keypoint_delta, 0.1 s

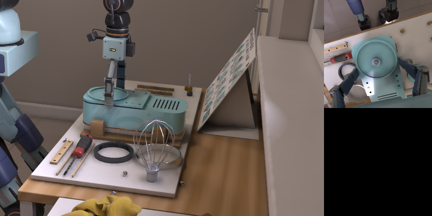R -107 521 1453, -1 100 1, 16 -1 99, 127. Base. Camera 1366, 2 35 93, 100 -6 0

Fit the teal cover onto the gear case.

R501503500500500512496500488 B500500500
